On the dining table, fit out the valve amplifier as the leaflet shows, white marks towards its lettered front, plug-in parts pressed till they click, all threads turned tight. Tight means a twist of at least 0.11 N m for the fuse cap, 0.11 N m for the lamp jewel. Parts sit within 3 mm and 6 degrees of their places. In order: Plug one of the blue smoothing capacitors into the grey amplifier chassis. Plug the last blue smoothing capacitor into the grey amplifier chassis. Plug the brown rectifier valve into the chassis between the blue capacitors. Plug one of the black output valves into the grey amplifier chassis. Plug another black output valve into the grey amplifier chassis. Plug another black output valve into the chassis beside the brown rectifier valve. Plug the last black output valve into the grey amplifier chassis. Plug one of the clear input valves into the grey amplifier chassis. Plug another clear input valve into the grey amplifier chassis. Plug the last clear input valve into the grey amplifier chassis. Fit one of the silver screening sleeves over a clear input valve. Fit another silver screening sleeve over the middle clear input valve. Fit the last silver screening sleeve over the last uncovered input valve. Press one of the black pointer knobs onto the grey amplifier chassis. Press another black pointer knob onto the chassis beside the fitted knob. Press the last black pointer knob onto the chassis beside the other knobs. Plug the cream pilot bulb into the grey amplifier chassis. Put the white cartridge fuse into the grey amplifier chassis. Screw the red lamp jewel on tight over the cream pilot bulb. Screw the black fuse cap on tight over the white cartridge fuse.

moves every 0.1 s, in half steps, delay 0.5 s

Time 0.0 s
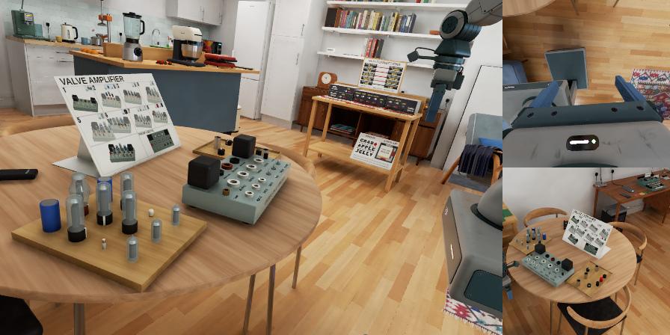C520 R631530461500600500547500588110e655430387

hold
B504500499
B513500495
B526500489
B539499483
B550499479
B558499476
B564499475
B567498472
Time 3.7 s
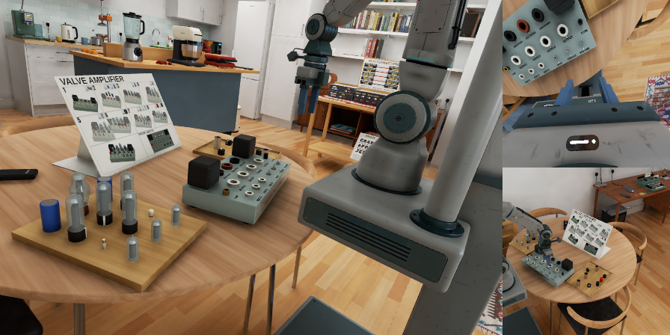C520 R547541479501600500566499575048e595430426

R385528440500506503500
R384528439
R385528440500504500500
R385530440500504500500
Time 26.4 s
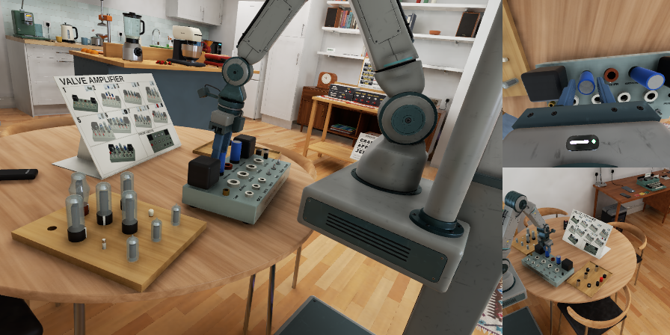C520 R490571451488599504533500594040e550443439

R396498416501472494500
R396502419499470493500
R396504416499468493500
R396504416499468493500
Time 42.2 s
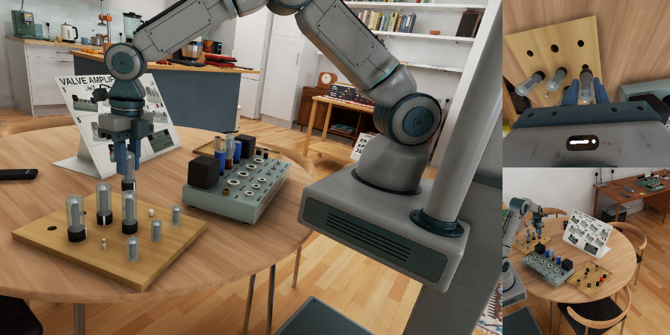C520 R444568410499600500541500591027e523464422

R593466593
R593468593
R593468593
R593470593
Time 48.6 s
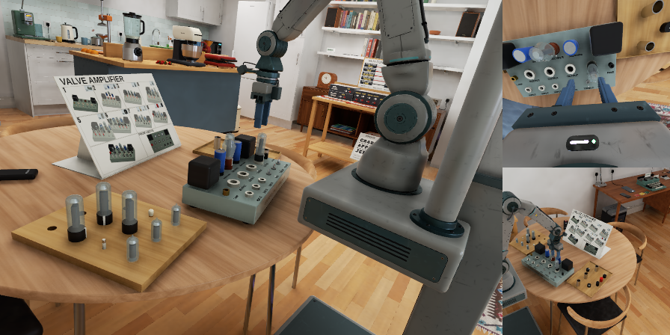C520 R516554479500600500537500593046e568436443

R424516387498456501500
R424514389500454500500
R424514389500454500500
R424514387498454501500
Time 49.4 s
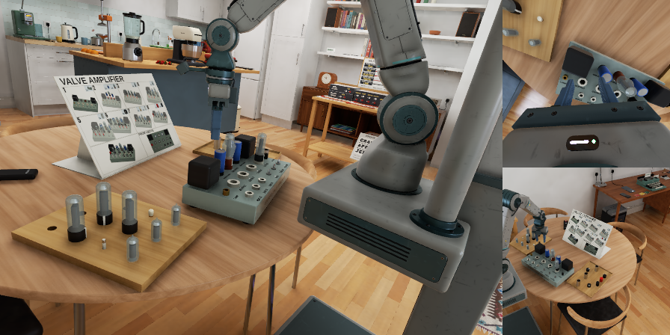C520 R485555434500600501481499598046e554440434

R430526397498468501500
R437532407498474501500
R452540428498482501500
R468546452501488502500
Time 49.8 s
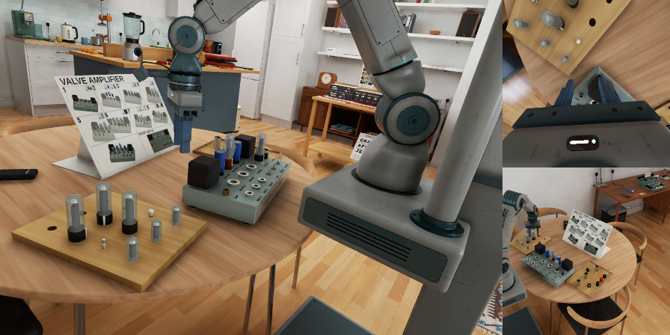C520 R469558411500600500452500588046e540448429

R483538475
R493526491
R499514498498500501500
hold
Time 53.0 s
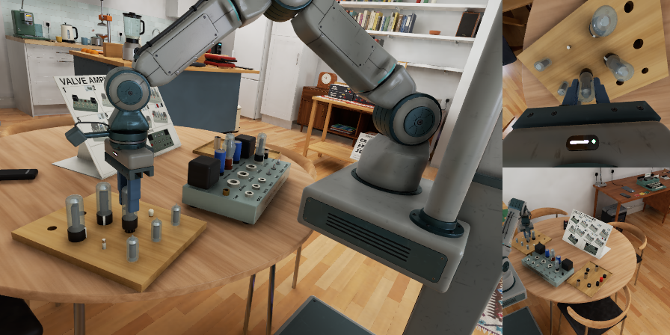C520 R452582386500600500429500570027e516473416

R562436586499538498500
R571458597499540498500
R576478603500542497500
R577490605502542499500
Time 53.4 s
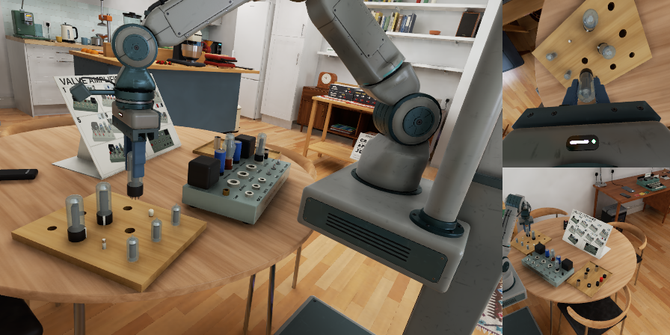C520 R455562389499600500437500578027e524462419

R578494604502544499500
R577494605500544500500
R577492605500544500500
R577494605502544499500
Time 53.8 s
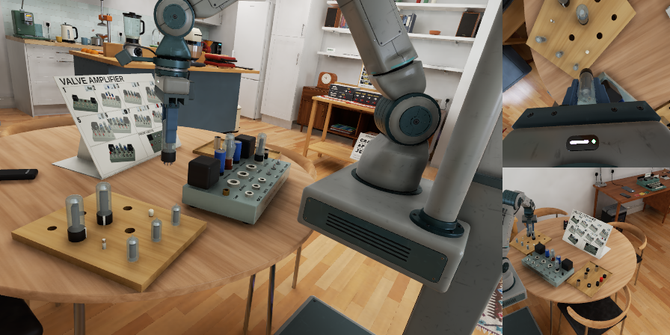C520 R468550407499600499461500592027e540448425

R578494604500542497500
R578498604499540498500
R576506603500538500500
R572520599502534499500
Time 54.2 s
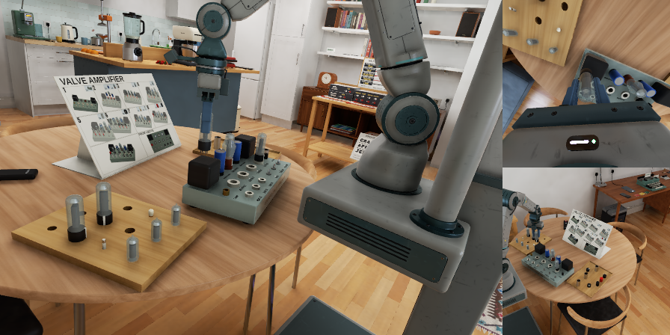C520 R484549429499600500491500600027e554440431

R564542585502528499500
R550560567502524499500
R533566543500518500500
R516560521500510500500
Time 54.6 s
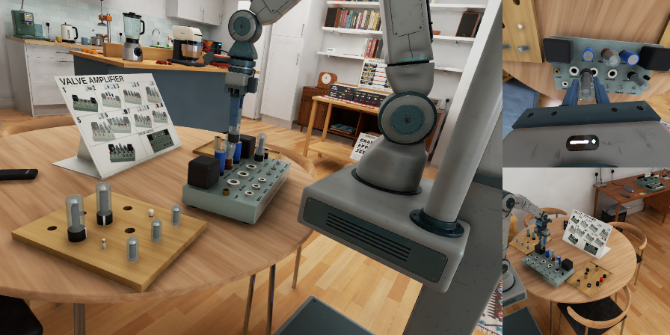C520 R500549450500600499521501598027e566435434

R506544508
R502528503
hold
R500504500
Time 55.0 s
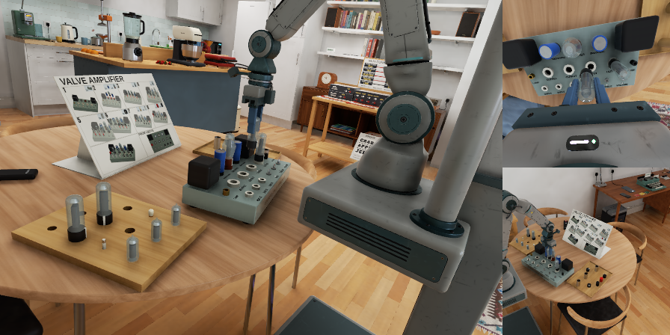C520 R512558467500600500540500592027e567436438

hold
hold
hold
hold
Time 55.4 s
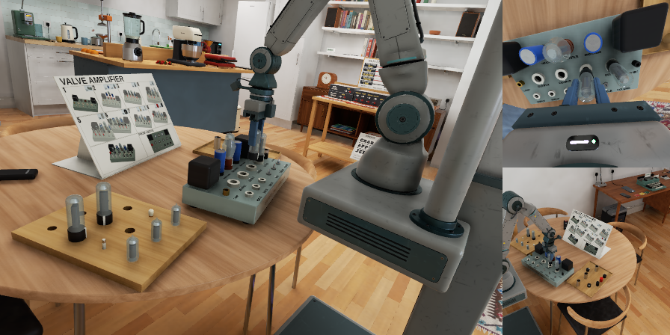C520 R514567468500600500542500591027e561439443

hold
R502502499
R502506499
R502510499
R499512498
R499510498
R500508500
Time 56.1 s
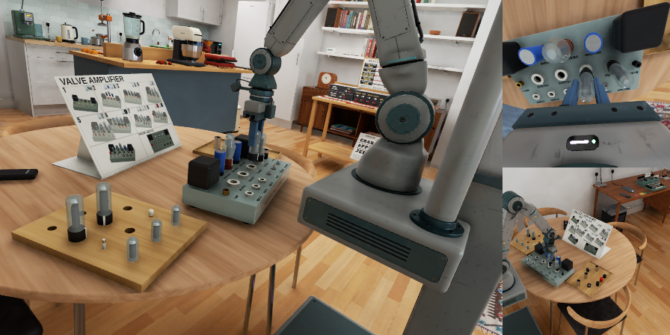C520 R513567468500600500542500591027e561439443

R503508500
R501510502
R500512500
R502512499
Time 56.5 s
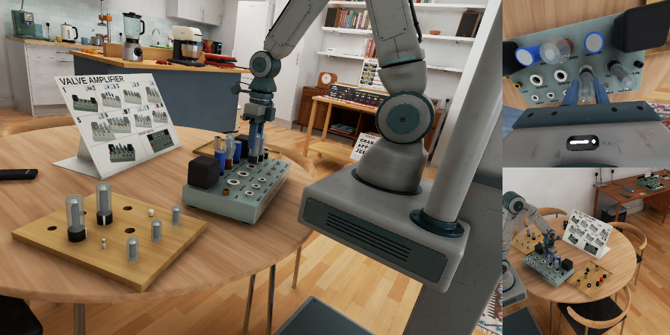C520 R513569468500600500542500591027e560439444

R502514499
R500518500
R500520500
R502522499
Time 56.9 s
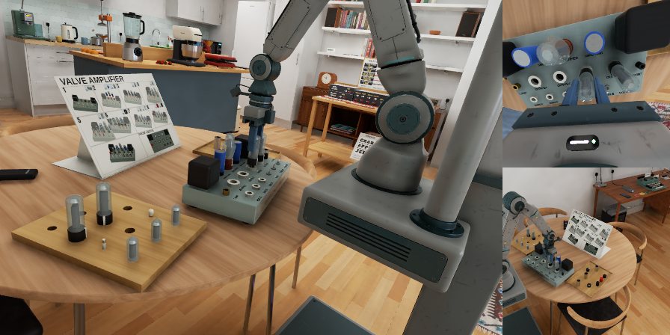C520 R514571468499600500542500591028e559440444

R502518499
hold
hold
R502506499
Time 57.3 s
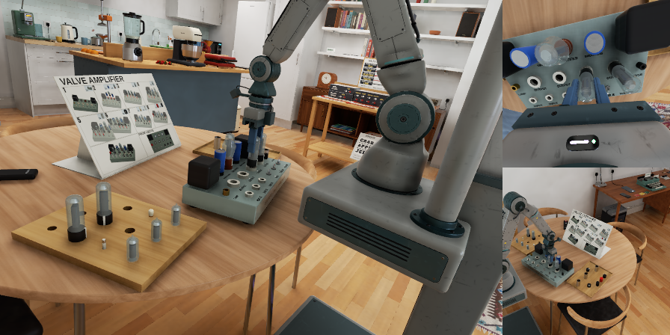C520 R514572468500600500542500591027e558440445

R502498499
hold
hold
R502498499500500500513
hold
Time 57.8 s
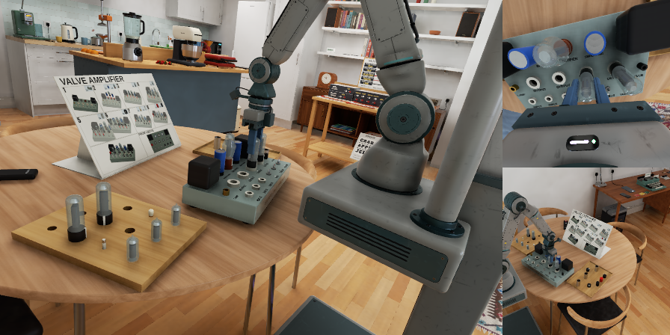C520 R513572468500600500542500591027e557441445

hold
hold
hold
hold
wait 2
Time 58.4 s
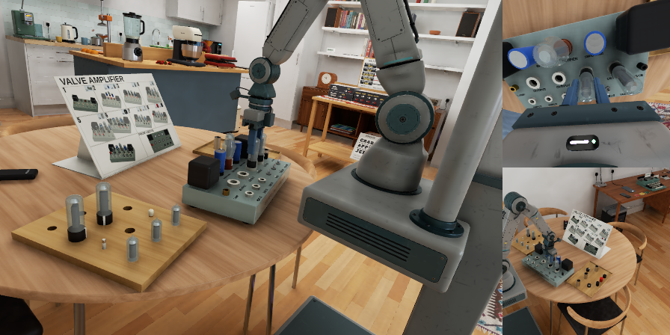C520 R513572468499600500542500591027e557441445

R500488500
R500476500
R500454500
R497436500
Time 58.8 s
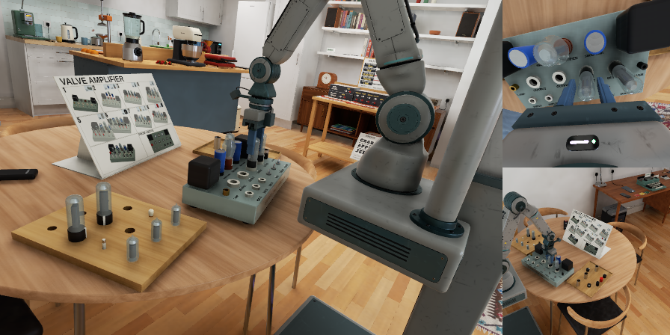C520 R514572468500600500542500591040e557441445

R490428490500504500500
R476434476500506500506
R450452453499510498500
R430472433499514498500
R416494418500518500500
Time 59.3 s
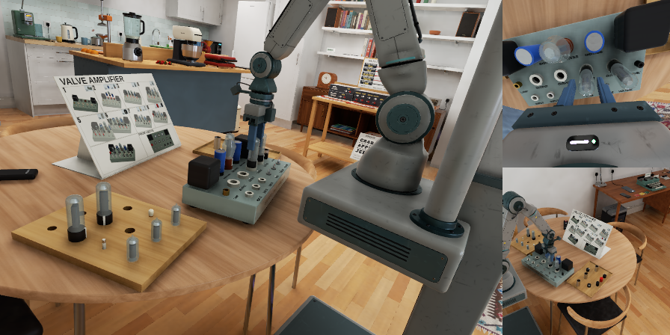C520 R514565468500600500542500591040e564437441

R413506411500520500500
R413512411500524500500
R411514412500526500500
R411514412500526500500
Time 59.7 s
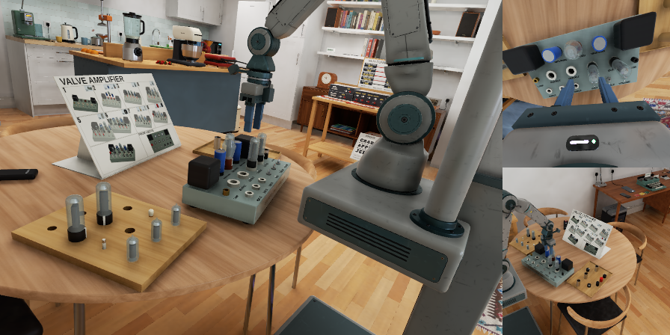C520 R509554463500600500546500589046e567435437

R410516410500526500500
R410516410498528501500
R411516412498528501500
R411514412500526503500
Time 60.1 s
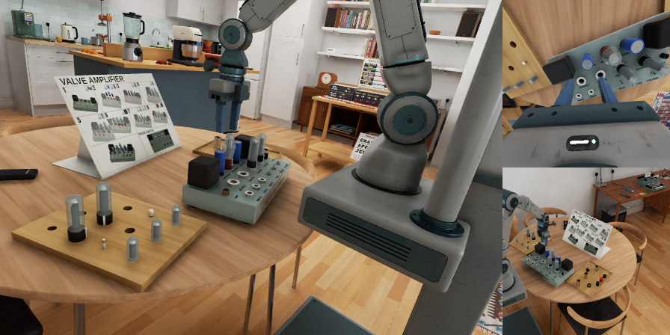C520 R491554445500600500558500581046e557439433

R411516412501524502500
R411518412500524500500
R412520414500522500500
R420524420498518501500
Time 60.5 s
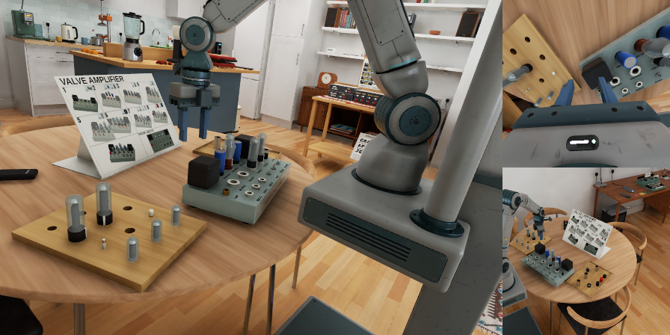C520 R472557427501600500573499569046e543446426

R430530430500514503500
R447536448500510503500
R463538463
R480532480500502500500
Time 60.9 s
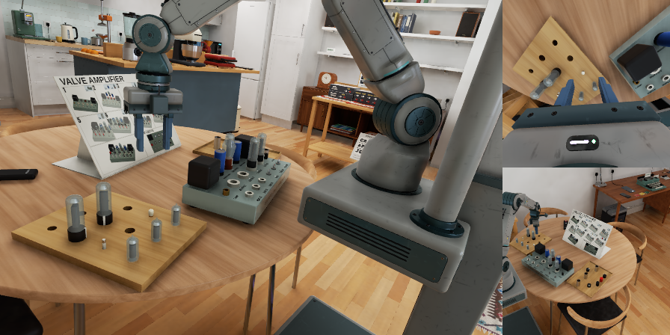C520 R454560409501600500584499554046e529458417

R491522492
R497510500
hold
R501500502
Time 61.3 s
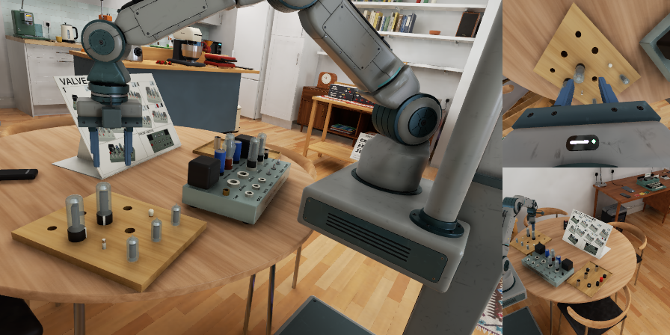C520 R438567393500600500590500544046e517474407

hold
hold
hold
R500508500
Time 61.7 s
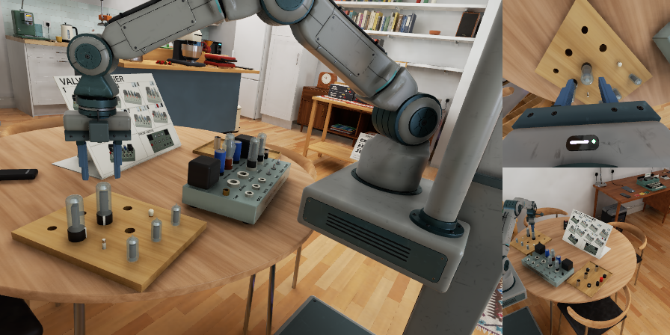C520 R436571391501600500590499544046e515477407

R503518500
R503534500
R503544500
R500550500
R500548500
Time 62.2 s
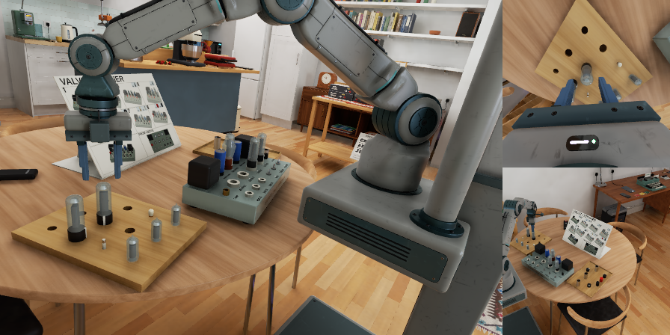C520 R437571391500600500590500544046e515477407

R500536500
R501522502
R500508500
hold
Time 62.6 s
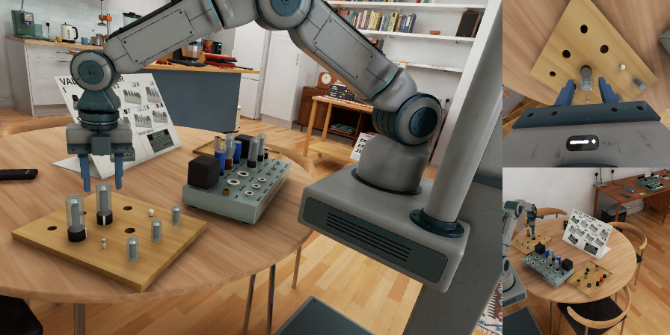C520 R437579391501600500590499544046e514480406

R500500500
R501500502498500501460
R501500502498500501460
R500500500500500500468
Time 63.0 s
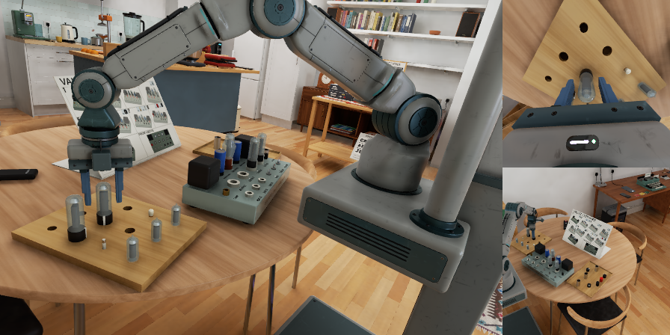C520 R437585391501600500590499544046e512484406

hold
hold
hold
hold
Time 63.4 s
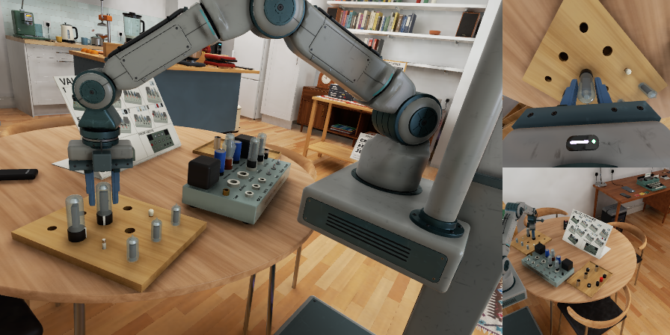C520 R437586391500600499590500544028e512483406

hold
R501488502
R501474502
R501448502500498500500
R505426504500494500500
R517404515500488500500
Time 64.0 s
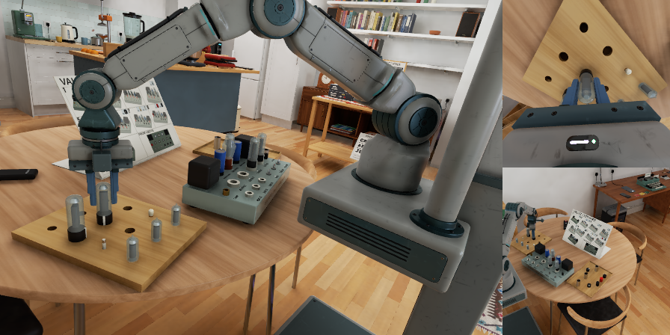C520 R437586391500600500590500544027e512484406

R532392528500482500500
R554400547500476500500
R575418563500474500500
R589444575500470500500
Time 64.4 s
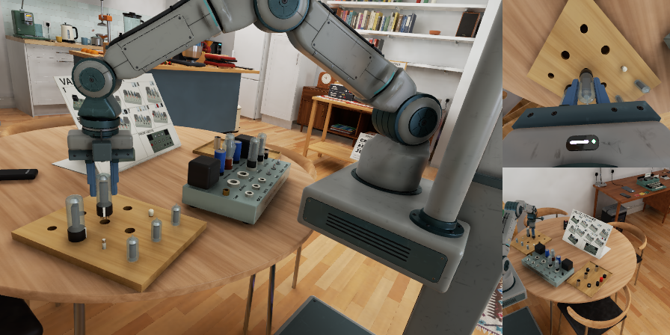C520 R437576392500600500589500545027e514478407

R595462583500468497500
R599476585500466497500
R600482587500466497500
R602484585500466500500
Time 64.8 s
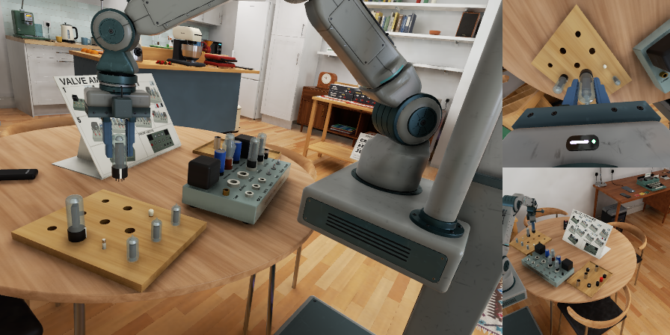C520 R447557400499600500581501559027e526461413

R600484587500466500500
R599486585500466500500
R600488587500466497500
R599500585500470497500
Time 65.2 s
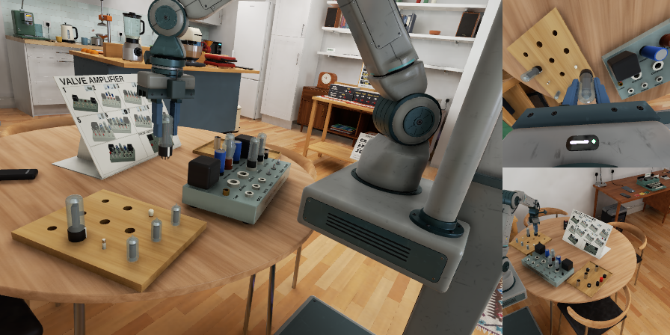C520 R465551415500600500567500574027e538449421

R596518580502472499500
R581546569500476500500
R562566553500480500500
R537572535502488499500
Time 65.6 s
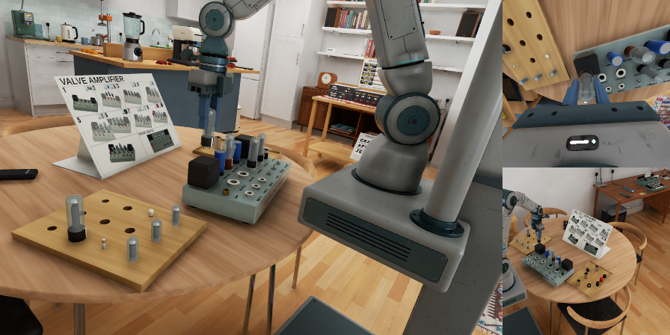C520 R485548433499600500547501588027e555439429

R521564517502492499500
R506546505
R501528502
R500512500
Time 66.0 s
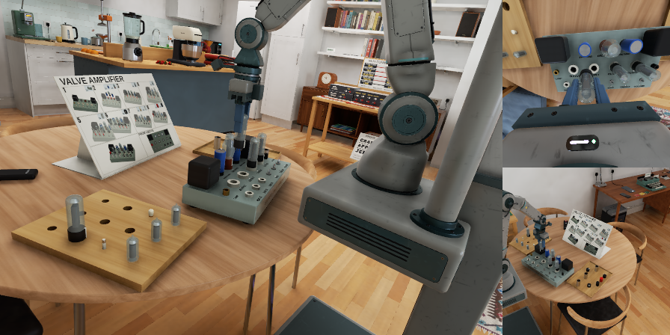C520 R504554448499600500529501596027e567435433

hold
R500500500
hold
hold
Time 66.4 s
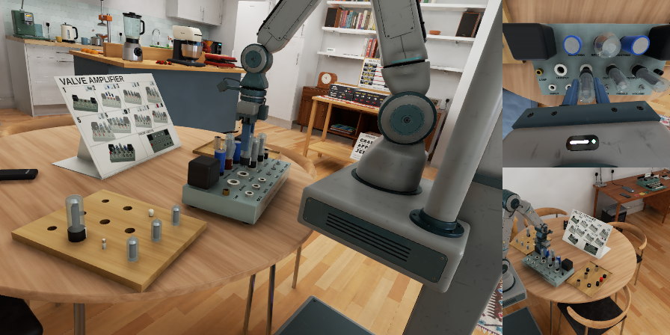C520 R507566452500600500524500597027e560438437

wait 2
R500502500
R500506500
R500510500
R500512500
R500512500
R500510500
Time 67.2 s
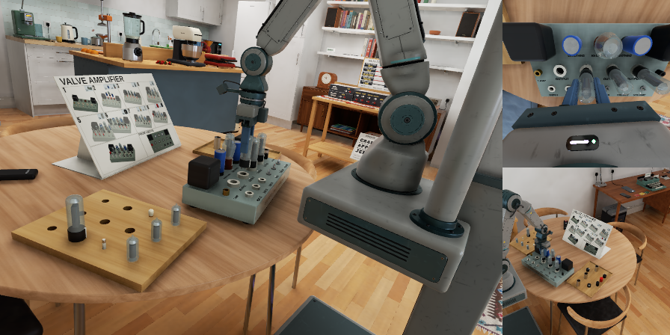C520 R507567452500600500524500597027e559438437

R500508500
R501510502
R501510502
R501512502
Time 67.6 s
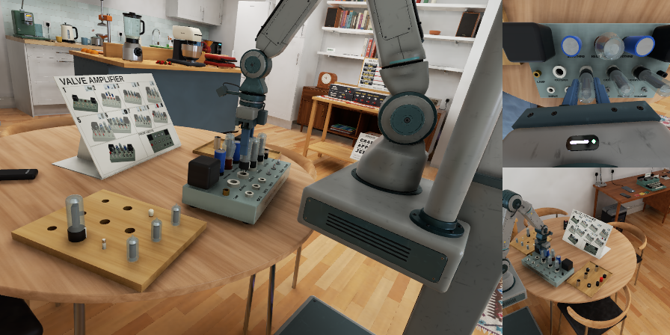C520 R507569452500600500524500597027e558439438

R500516500
R500518500
R500520500
R501522502
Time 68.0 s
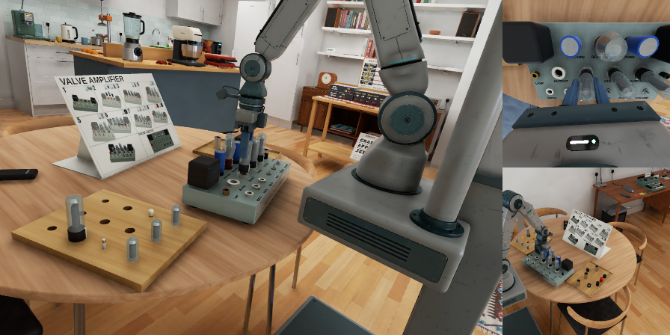C520 R507571452500600500524500597027e556440439

R501520502
hold
hold
R501506502
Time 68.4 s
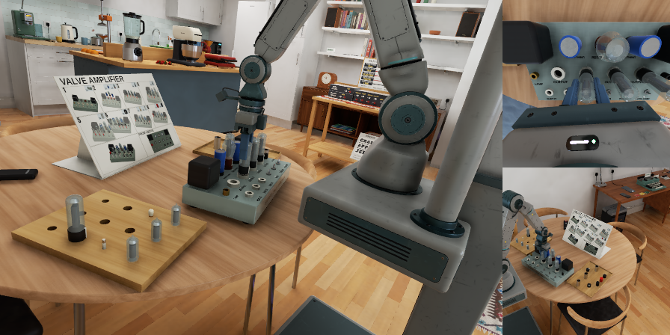C520 R507572452500600500524500597027e554441439

R501498502
hold
R500496500
hold
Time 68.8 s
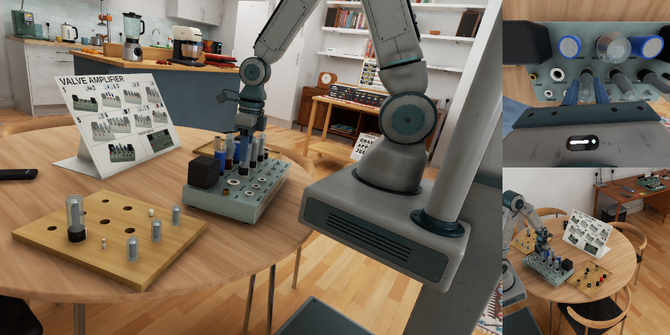C520 R507573452500600500524500597027e554441439

hold
R500500500
hold
hold
hold
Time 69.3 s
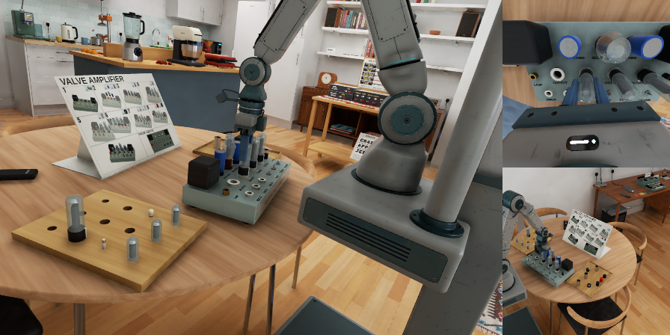C520 R507573452500600500524500597027e554441439

R500500500500500500512
hold
hold
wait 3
R501486502
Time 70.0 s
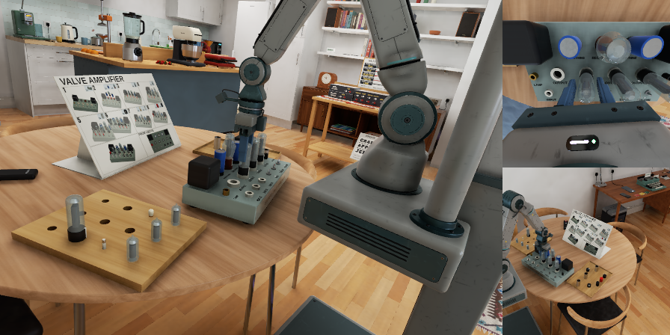C520 R507573452500600500524500597039e554441439

R501470502
R500446500
R498430497
R485430484500498500500
R467446465500496500507
R439468438499492498500
R419486419499490498500
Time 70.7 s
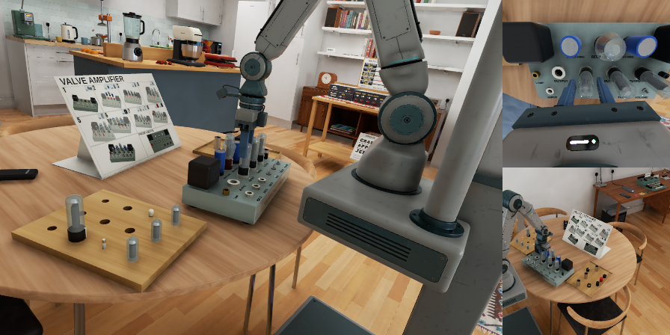C520 R507569452500600500524500597039e557440438

R407502407500488500500
R405510404500486500500
R405514401500484500500
R404514403500484500500
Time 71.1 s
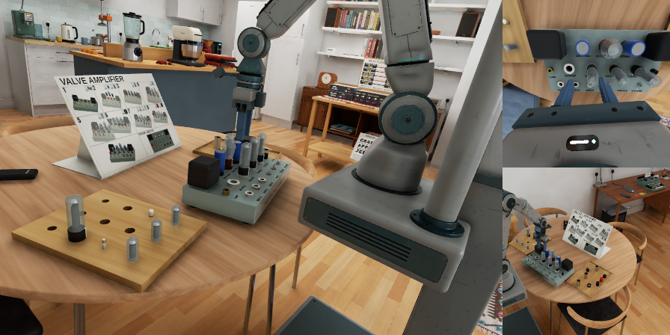C520 R503556447500600500523500597046e565436434

R404514403498484501500
R405514404500484503500
R405516404500482503500
R405516401498484501500
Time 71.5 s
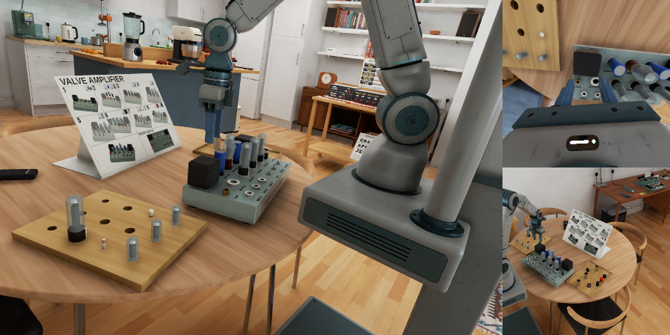C520 R484556428501600500514500599046e553440431

R404516403500484500500
R405516404500486500500
R411522409500488503500
R419528419500490503500
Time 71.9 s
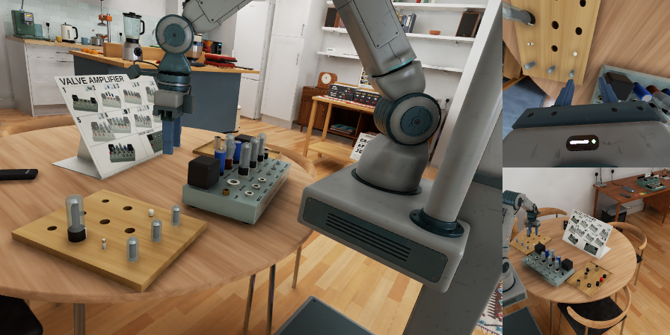C520 R464559408500600500502500600046e537450424

R437532435500492503500
R452536451
R472532474498498501500
R487524490
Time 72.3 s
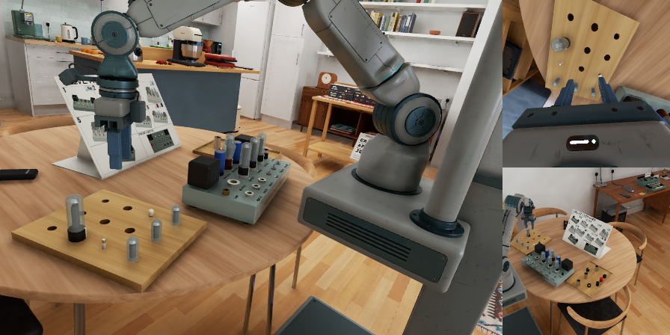C520 R445562387501600500491500600046e522466415

R496512498
hold
hold
hold
